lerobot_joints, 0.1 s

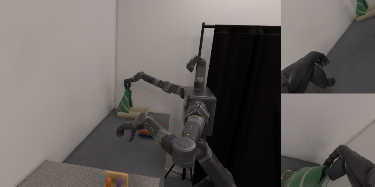R joints 79 59 -52 47 63 -51 4, 630 -640 286, 28 -11 -95, 90 -32 30, 0, tips 15 27 123, 20 40 122, 6 41 122, -12 47 122, -28 49 110. L joints 48 75 -51 134 54 -49 34, 414 211 193, 22 -12 -97, -84 49 -26, 52, tips 15 -13 124, 21 -81 125, 4 -81 125, -13 -81 122, -27 -83 109. Torso joints 315. Base. Camera 178 1270 760, 15 -96 -26, -98 -17 6
{"right_j1.pos": 79.4, "right_j2.pos": 58.8, "right_j3.pos": -52.1, "right_j4.pos": 47.2, "right_j5.pos": 62.6, "right_j6.pos": -50.6, "right_j7.pos": 3.6, "right_grip.pos": 0, "right_thumb_x.pos": 15.5, "right_thumb_y.pos": 27.3, "right_thumb_z.pos": 123.3, "right_index_x.pos": 20.4, "right_index_y.pos": 40.3, "right_index_z.pos": 121.8, "right_middle_x.pos": 5.9, "right_middle_y.pos": 40.8, "right_middle_z.pos": 122.2, "right_ring_x.pos": -12.2, "right_ring_y.pos": 46.5, "right_ring_z.pos": 121.9, "right_little_x.pos": -27.9, "right_little_y.pos": 48.8, "right_little_z.pos": 109.5, "left_j1.pos": 47.7, "left_j2.pos": 74.7, "left_j3.pos": -50.8, "left_j4.pos": 133.7, "left_j5.pos": 53.8, "left_j6.pos": -48.6, "left_j7.pos": 33.7, "left_grip.pos": 54, "left_thumb_x.pos": 14.9, "left_thumb_y.pos": -13.3, "left_thumb_z.pos": 124.4, "left_index_x.pos": 20.8, "left_index_y.pos": -80.6, "left_index_z.pos": 125.0, "left_middle_x.pos": 4.1, "left_middle_y.pos": -80.6, "left_middle_z.pos": 125.1, "left_ring_x.pos": -12.5, "left_ring_y.pos": -81.0, "left_ring_z.pos": 121.8, "left_little_x.pos": -27.4, "left_little_y.pos": -82.9, "left_little_z.pos": 109.2, "t1.pos": 314.8, "forward.pos": 0.0, "left.pos": 0.0, "turn_left.pos": 0.0}

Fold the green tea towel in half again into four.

{"right_j1.pos": 81.2, "right_j2.pos": 60.2, "right_j3.pos": -51.6, "right_j4.pos": 49.9, "right_j5.pos": 62.0, "right_j6.pos": -53.8, "right_j7.pos": 4.5, "right_grip.pos": 0, "right_thumb_x.pos": 18.2, "right_thumb_y.pos": 54.6, "right_thumb_z.pos": 112.5, "right_index_x.pos": 18.3, "right_index_y.pos": 28.4, "right_index_z.pos": 115.2, "right_middle_x.pos": 4.6, "right_middle_y.pos": 37.2, "right_middle_z.pos": 119.5, "right_ring_x.pos": -12.2, "right_ring_y.pos": 46.5, "right_ring_z.pos": 121.9, "right_little_x.pos": -27.8, "right_little_y.pos": 48.8, "right_little_z.pos": 109.5, "left_j1.pos": 47.6, "left_j2.pos": 74.7, "left_j3.pos": -50.8, "left_j4.pos": 133.7, "left_j5.pos": 53.7, "left_j6.pos": -48.6, "left_j7.pos": 33.7, "left_grip.pos": 54, "left_thumb_x.pos": 14.9, "left_thumb_y.pos": -13.5, "left_thumb_z.pos": 124.7, "left_index_x.pos": 20.7, "left_index_y.pos": -80.6, "left_index_z.pos": 125.0, "left_middle_x.pos": 4.1, "left_middle_y.pos": -80.7, "left_middle_z.pos": 125.0, "left_ring_x.pos": -12.9, "left_ring_y.pos": -80.7, "left_ring_z.pos": 121.9, "left_little_x.pos": -27.3, "left_little_y.pos": -82.4, "left_little_z.pos": 109.1, "t1.pos": 314.8, "forward.pos": 0.0, "left.pos": 0.0, "turn_left.pos": 0.0}
